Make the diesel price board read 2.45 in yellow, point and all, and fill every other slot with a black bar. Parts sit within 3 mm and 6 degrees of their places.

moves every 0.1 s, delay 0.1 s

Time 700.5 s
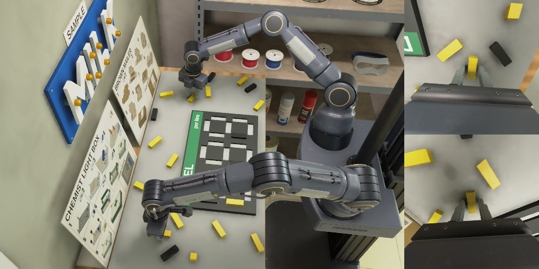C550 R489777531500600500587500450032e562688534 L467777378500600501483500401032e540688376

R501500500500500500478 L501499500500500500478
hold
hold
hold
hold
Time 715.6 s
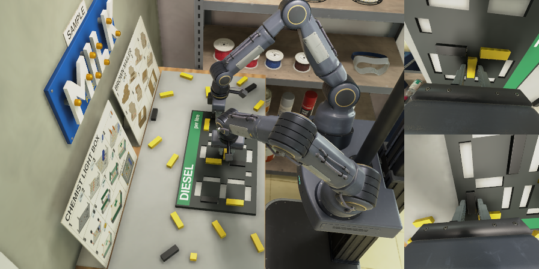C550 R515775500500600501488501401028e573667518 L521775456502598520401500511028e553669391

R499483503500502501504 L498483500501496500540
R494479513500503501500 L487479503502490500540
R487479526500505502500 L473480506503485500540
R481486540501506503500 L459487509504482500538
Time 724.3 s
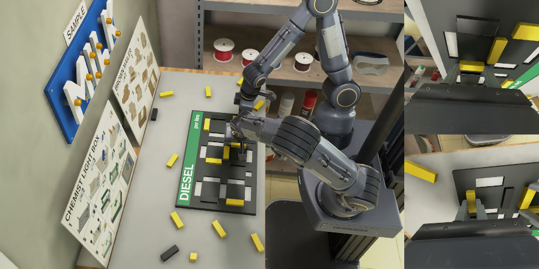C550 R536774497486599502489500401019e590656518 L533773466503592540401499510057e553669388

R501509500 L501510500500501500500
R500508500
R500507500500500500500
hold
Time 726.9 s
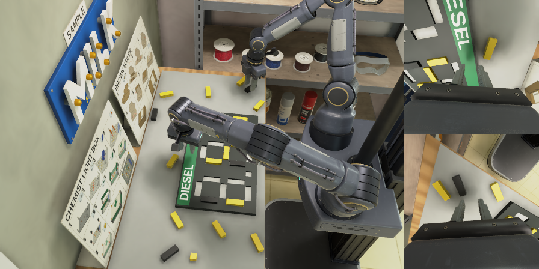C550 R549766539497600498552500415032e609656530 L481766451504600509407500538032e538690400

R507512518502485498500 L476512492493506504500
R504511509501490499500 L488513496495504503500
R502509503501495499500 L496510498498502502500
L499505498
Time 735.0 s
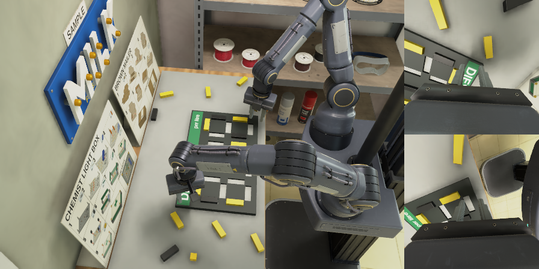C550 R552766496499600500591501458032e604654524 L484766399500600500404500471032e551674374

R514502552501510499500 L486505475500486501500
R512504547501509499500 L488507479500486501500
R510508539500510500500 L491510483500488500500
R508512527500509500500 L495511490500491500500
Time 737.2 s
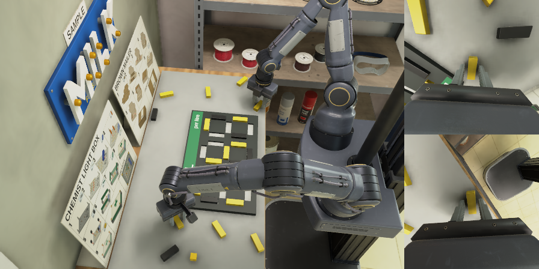C550 R558777519500600500580500440032e604656529 L479777389500600500414500449024e546681372

hold
hold
hold
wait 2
R501491499500502500500 L501493500
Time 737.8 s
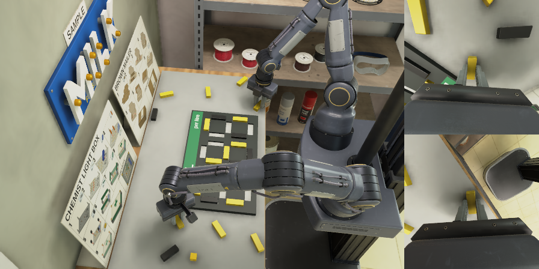C550 R558777519500600500580500440019e604656529 L479777389500600500414500449019e546681372

R499482498499505500500 L501486500
R493474491500511500500 L505478503500505500500
R485473482500516500500 L511475507500510500500
R474479471500518500500 L520478513500513500500
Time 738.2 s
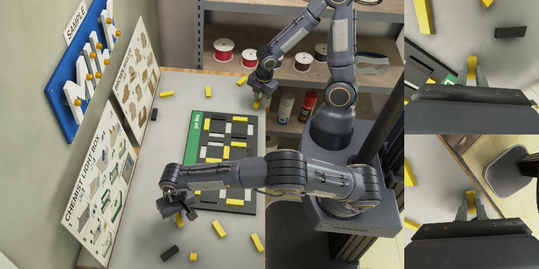C550 R556769517500600500573500432019e609654526 L480771390500600500412500453019e549677372

R467488463500519500500 L528483518500513500500
R463496458500520500500 L533490522500513500500
R461498456500520501500e458511492 L535495524500513500500
R462499457500520501500 L535499524500513499500
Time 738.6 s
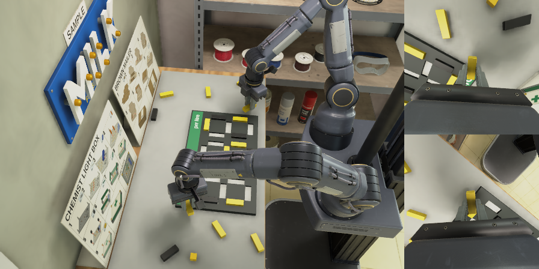C550 R542765502501600500552500414019e595656523 L491765398499600500405499470019e556669372

R462500457499520501500 L535499524500514499500
R463500458499520500500 L534499523500513500500
R462500458500520500500 L535500523500513500500
R464501459500520501500 L534503523500513500500
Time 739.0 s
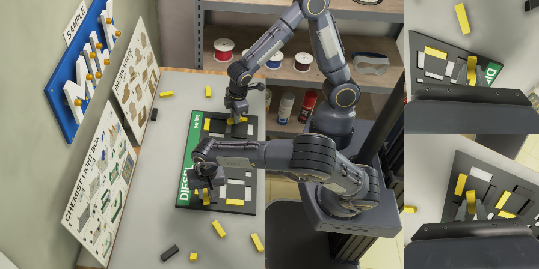C550 R524765482501600500522500402019e579661514 L507765409500600500400500491019e562664373

R467504462500520501500 L530506521500513500500
R475509471500519501500 L523510515501512500500
R482513480500518500500 L515513510501511500500
R490514489499513500500 L508513505500507499500
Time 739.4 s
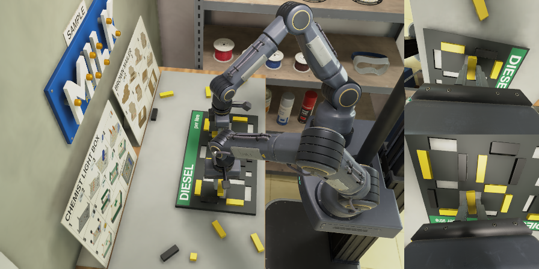C550 R513769469501600500495500400019e568667504 L516769415499600500400499508019e563663374

R497512496499507501500 L503510502
R501506501500502501500
R502501501 L501500500500500501500
L501499500
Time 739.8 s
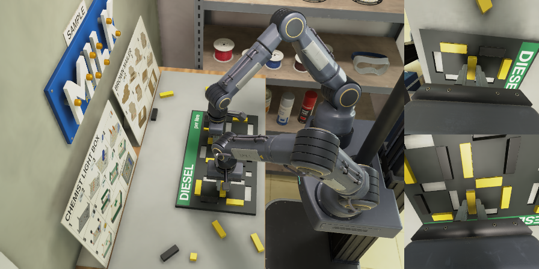C550 R512772468500600500488500401019e566668502 L517772416500600500401500511019e562664375

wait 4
R501500501
hold
hold
hold
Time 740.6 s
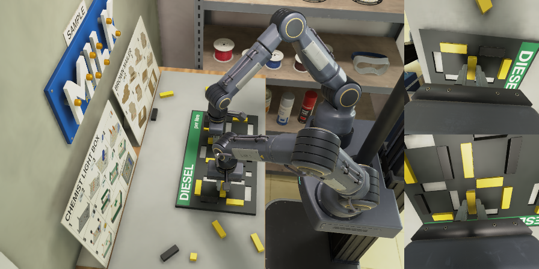C550 R512772468500600500489500401019e566668502 L517772416500600500401500511019e562664375

R501500500 L501501500
R502502500 L501502500
R502503500 L501504500
R501504500 L501504500
R501505500 L501505500
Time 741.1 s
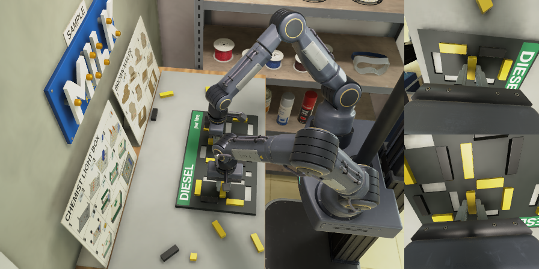C550 R512774468500600500489500401019e565669502 L517774416500600500401500511019e561664375

R501506500 L501506501
R501508500 L501508501500500500500
R501510500 L501510500
hold
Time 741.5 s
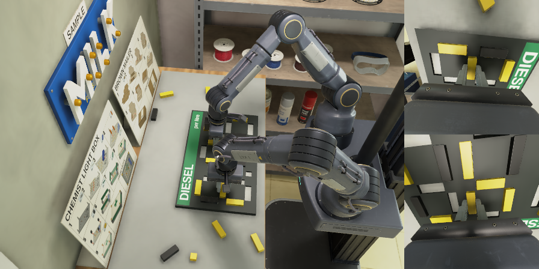C550 R512775468500600500489500401019e564669501 L517775416500600500401500511019e560665376

hold
R501503501500500500510 L501504500500500500510
R501500501500500500509 L501500500500500500509
hold
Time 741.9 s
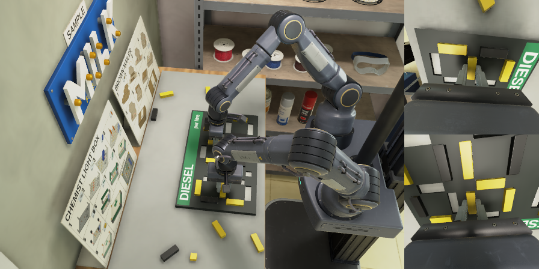C550 R512775468500600500489500401019e565669501 L517775416500600500401500511019e560665375

R501499501 L501499500
hold
R501497501 L501497500
R501490500500500501500 L501492500
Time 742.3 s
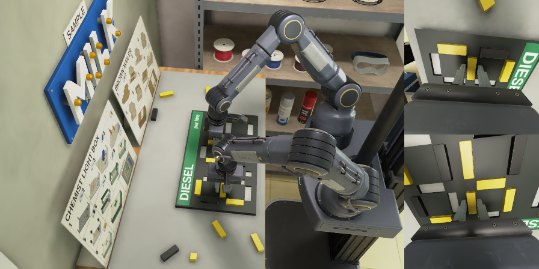C550 R512775468500600500489500401028e565669502 L517775416500600500401500511028e560665375

R499483501500500502540 L502486499500499500504
R488478508500500504540 L505480493500496500500
R475479516501499505540 L510479484500493500500
R463486525501499506540 L515484474500491500500
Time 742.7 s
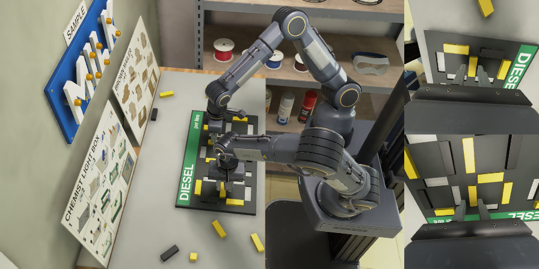C550 R505766472494600501490500401045e568667503 L519767412500600500400500504032e566661373

R456493529501499506532 L520491466500490500500
R452498531500500507500 L521496462500490500500
R452499530500500507500 L521498462500491500500
R452500532501499507500 L522499462500491500500
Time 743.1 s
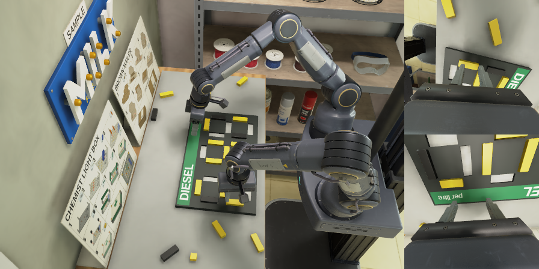C550 R487766483486599501490500401069e562673506 L527766398499600500400499492032e578656366

R453499531501499507500 L522499463500491500500
R451499532501499507500 L523500461500491499500
R452499530501500507500 L521501463500491499500
R453501530501500507500 L521503463499490500500
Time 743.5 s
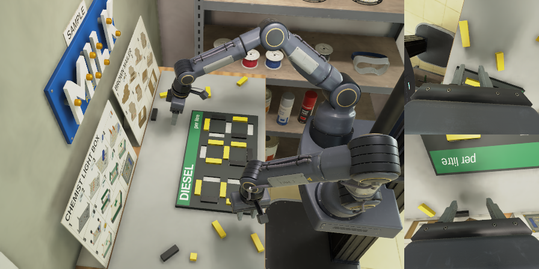C550 R464766497477597502491500400069e553685508 L536766381500600501403500477032e590654362

R458503527500499507500 L519505467499491500500
R465506523500499508500 L516509474500491500500
R474510518501499507500 L511512482500491500500
R486511509501500505500 L506511491500494500500
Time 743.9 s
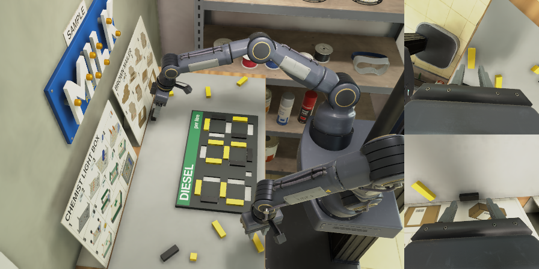C550 R450769506468595503492500400069e547697509 L542770371500600500407500465032e594653361

R495510504500500503500 L502509497
R499506500500500502500 L501505500
hold
hold
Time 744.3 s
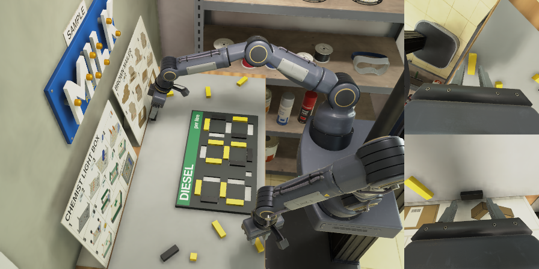C550 R450771506466594503492500400069e546699509 L542772370500600500407500464032e592654360

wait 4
L501499501
hold
hold
hold
R502504501 L501504499
R501509501500499500500 L501509499499499500500
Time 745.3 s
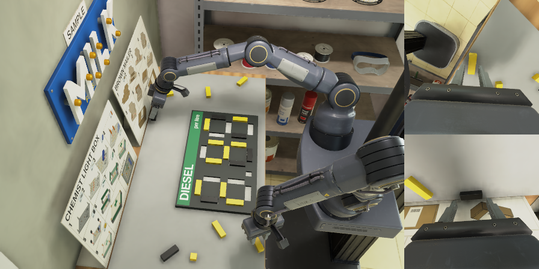C550 R450772506466594503492500400069e546699509 L542773370500600500407500464032e592654360

R501511501 L501511499
R501509500 L501509500
R502505500 L502506500
R501503500 L501504500
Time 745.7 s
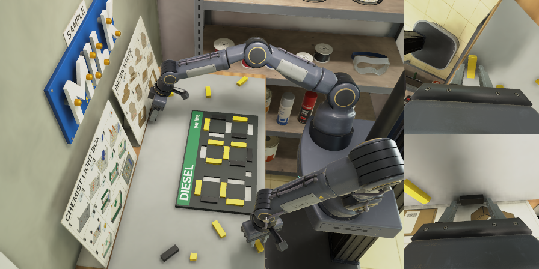C550 R450776506466594502493500400069e546701510 L542777370500600500407500463032e588655360

hold
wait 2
R502499500500500500478 L501499501500500500478
hold
hold
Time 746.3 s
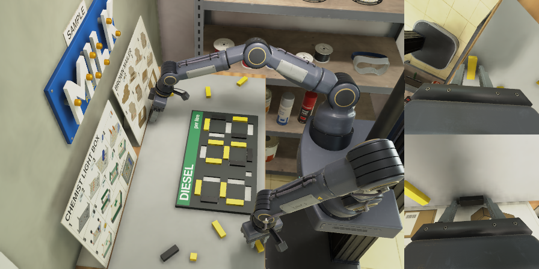C550 R450776506466594502493500400068e546701510 L542777370500600500407500463032e587655360

L501499500
hold
hold
hold
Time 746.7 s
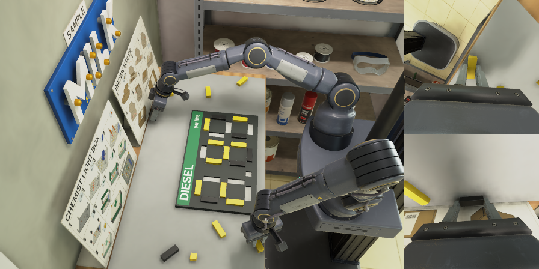C550 R450776506466594502493500400057e546701510 L542777370500600500407500463019e588655360

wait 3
R501491500 L501494500
R503482499 L501487501500501500500
R510473492 L501479505500504500500
R519472483500501500500e514470501 L501476511500508500500
R529478473 L500478521500510500500
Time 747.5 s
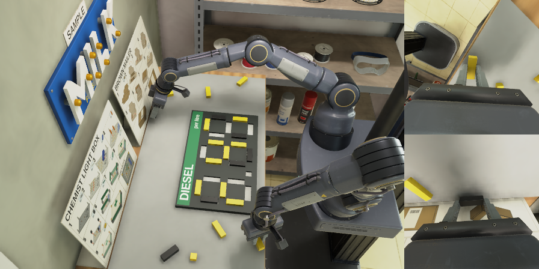C550 R453767503466594503493500400057e549693510 L542770372500600499405500469019e594653361

R537488465500501500500 L498483531500510500500
R541495461 L497490537500510500500
R542498459 L497494539500510500500
R542499460500501499500 L498498539501509500500
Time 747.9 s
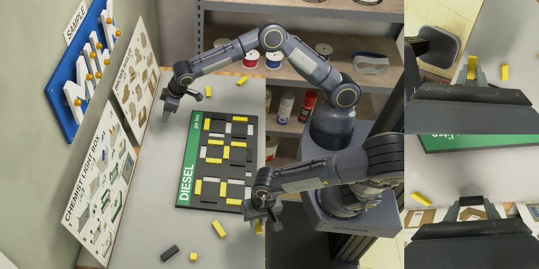C550 R469764488466594503492500400057e558677506 L541765386500600499402500483019e592653363

R542500460 L498499539501509500500
R543499459500501500500 L498500540500510500500
R542500460 L497501540500510500500
R540501462499501500500 L498504538500510500500
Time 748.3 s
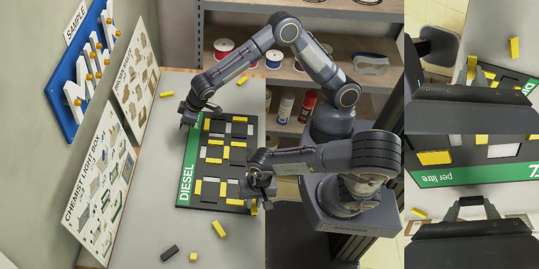C550 R484764473466594504490500400057e566667498 L539765400500600499400500495019e584654366

R537504465 L498507534501510500500
R530509472500501499500 L499511526501509501500
R521513480 L500513516500508501500
R512515489 L500512508500505500500
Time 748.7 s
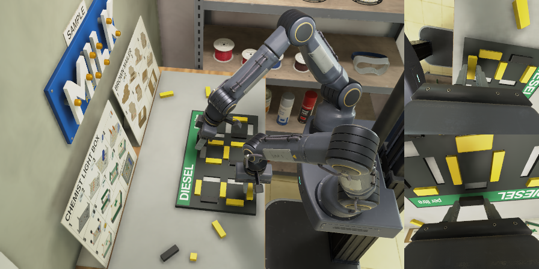C550 R497767460466594504489500401057e570664490 L538769413500600500400500508019e575656371

R505512497 L500508503
L501504500
R501501501
hold
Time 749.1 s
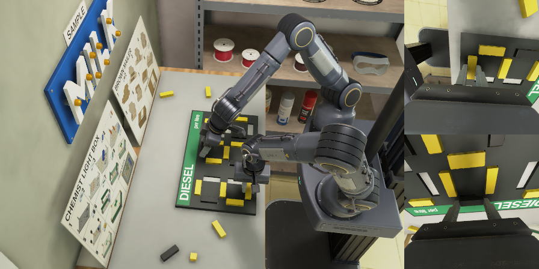C550 R499771458466594504489500401057e569665488 L538772414500600500401500511019e573657372

hold
R501501500 L501501500
R500502500 L501503500
R500504500 L501504500
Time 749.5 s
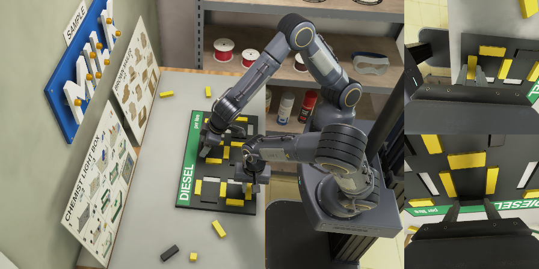C550 R499772458467594504489500401057e569665488 L538773414500600500401500511019e573657372

R501504500 L501504500
R502505500 L501505501
R501506500 L501506501
R501509500 L501508500
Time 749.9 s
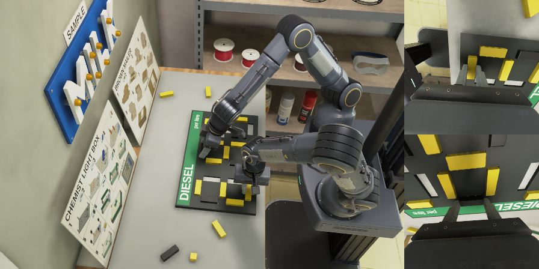C550 R499774458466594504489500401057e568666487 L538775414500600500401500511019e571658373

R501510500 L501509500
L501507500
hold
hold
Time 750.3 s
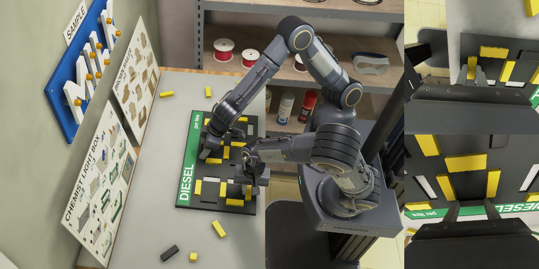C550 R499774458466594504489500401057e567666486 L538775414500600500401500511019e570658373

R501504500500500500510 L501504500500500500510
R501501500500500500509 L501501500500500500509
R501500500 L501500500
L501499500
R501497501
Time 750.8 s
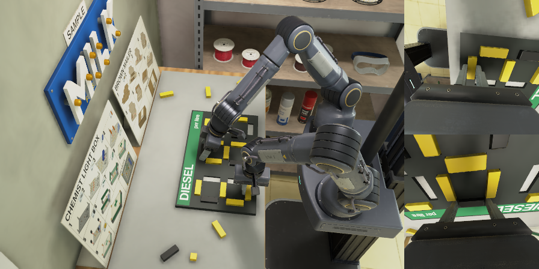C550 R499775458466594504489500401066e568666486 L538775414500600500401500511029e571658373

R501496501 L501497501
R501490501 L501491501
R499483503500499500466 L499485499500500500504
R494479515500496500500 L494480491500501500500
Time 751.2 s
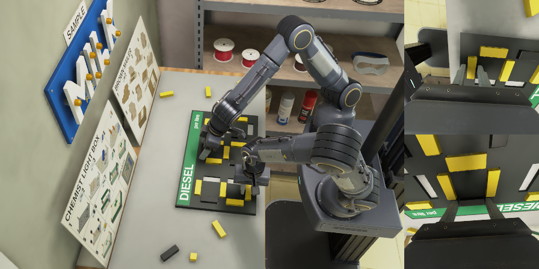C550 R499771459466594504489500401052e569664488 L538772414500600500401500511028e573657372

R487482529500494499500 L486479482500502500500
R480488543500494499500 L476484473500502500500
R476494550499494499500 L471491466500502500500
R475498553499493499500e492515541 L469497462500502500500
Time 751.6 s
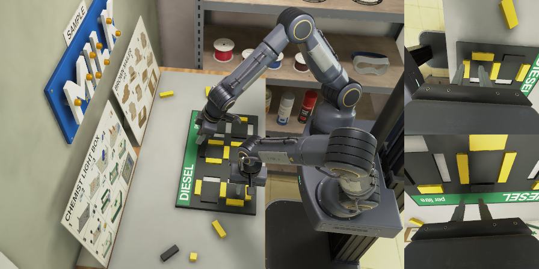C550 R493766471467594501497500400032e569666502 L531766405500600500401500513032e577657367

R475499554500493499500e491518539 L469499462
R476500553500493499500 L469500462500502500500
R475500554500494499500 L468500461
R475500552501494499500 L468500462499502501500
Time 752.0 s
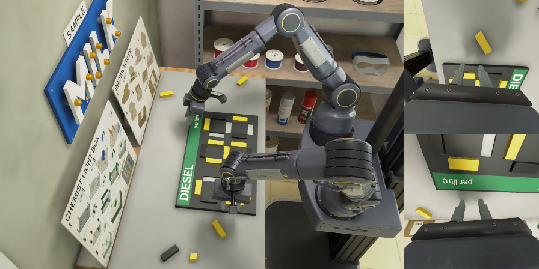C550 R482766493469595497507499400032e565673517 L518766389501600500401501516032e574660362

R475499552501493499500 L469499462499502501500
R476499552500493499500 L469499462500502501500
R476500552500494499500 L470500463500502500500e484517487
R476501551500494500500 L470502464500502500500
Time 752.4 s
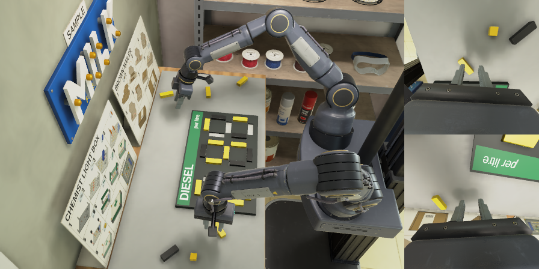C550 R471766515471596495516500401032e561684526 L504766373500600500402500519032e568666357

R477503547501493500500 L472504466500502500500
R482506539501493500500 L478509473500502501500
R487510527501494499500 L485512482499502501500
R493511516500496499500 L492512489
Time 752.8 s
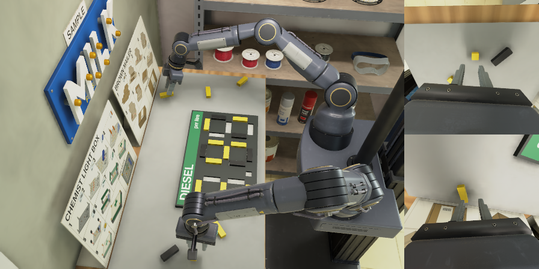C550 R462768532473596493525500403032e554698529 L494769361500600500402500522032e562673354

R498511506500497500500 L498510496
R501506502 L501506500
hold
hold
